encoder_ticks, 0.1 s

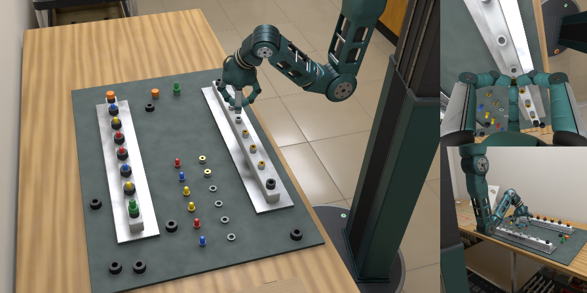R joints -14 0 133 -30 -103 -145, 383 19 969, 0 0 -100, -81 58 0, 11, tips 0 -14 136, 12 7 136, -12 7 136. Torso joints 751. Base. Camera 468 1140 1804, -2 -75 -66, -100 3 0
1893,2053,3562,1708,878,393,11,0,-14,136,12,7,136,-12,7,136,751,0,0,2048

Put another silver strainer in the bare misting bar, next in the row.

1894,2030,3532,1713,925,418,0,0,-12,134,7,4,133,-9,5,134,751,0,0,2048
